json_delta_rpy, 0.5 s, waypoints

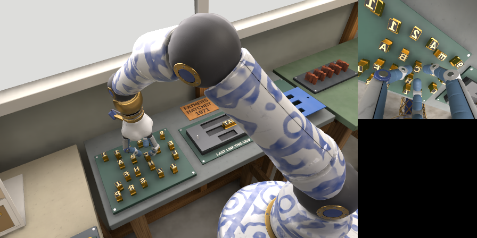R 522 42 48, -2 -5 -100, -39 -92 6, 26, tips 0 -21 147, 18 10 147, -18 10 147. Base. Camera 89 346 665, 49 -53 -69, -78 -63 -6

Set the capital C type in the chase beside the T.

{"arm": {"position": {"x": -0.3, "y": -0.1, "z": -18.1}, "rotation": {"roll": 0.3, "pitch": 0.4, "yaw": 2.8}, "index": {"index_x": 0.1, "index_y": 0.1, "index_z": 0.0}, "middle": {"middle_x": 0.5, "middle_y": -0.5, "middle_z": 0.0}}, "base": {"forward": -0.1, "left": 0.2, "turn_left": 0.0}}
